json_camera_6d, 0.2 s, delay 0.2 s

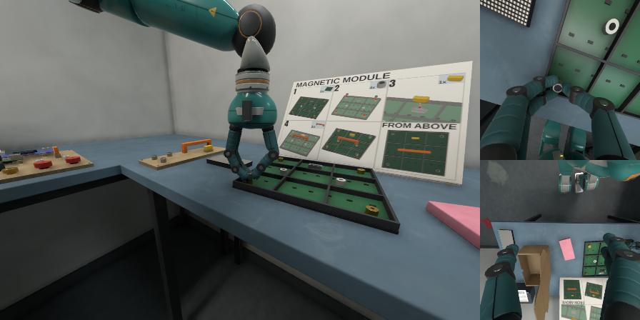R 232 -135 -47, 0 96 27, -84 -14 52, 126, tips 0 -75 146, 12 74 147, -12 74 147. L 22 23 324, 0 96 28, 96 8 -27, 4, tips 0 11 144, 12 -11 146, -12 -10 146. Base. Head 33 16. Camera 942, 0 -96 -27
{"right": {"position": [0.232, -0.135, -0.047], "rotation": [-0.538, 0.228, -0.811, -0.843, -0.145, 0.519], "gripper": 0.126, "thumb": [0.000, -0.075, 0.146], "index": [0.012, 0.074, 0.147], "middle": [-0.012, 0.074, 0.147]}, "left": {"position": [0.022, 0.023, 0.324], "rotation": [0.284, -0.267, 0.921, 0.959, 0.076, -0.274], "gripper": 0.004, "thumb": [0.000, 0.011, 0.144], "index": [0.012, -0.011, 0.146], "middle": [-0.012, -0.010, 0.146]}, "base": [0.000, 0.000, 0.000], "head": [0.569, 0.273]}

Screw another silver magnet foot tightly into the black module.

{"right": {"position": [0.232, -0.134, -0.047], "rotation": [-0.539, 0.228, -0.811, -0.842, -0.145, 0.519], "gripper": 0.126, "thumb": [0.000, -0.075, 0.146], "index": [0.012, 0.074, 0.147], "middle": [-0.012, 0.074, 0.147]}, "left": {"position": [0.021, 0.024, 0.322], "rotation": [0.923, -0.104, 0.369, 0.384, 0.254, -0.888], "gripper": 0.000, "thumb": [0.000, 0.000, 0.139], "index": [0.012, -0.002, 0.142], "middle": [-0.012, -0.003, 0.143]}, "base": [0.000, 0.000, 0.000], "head": [0.566, 0.272]}
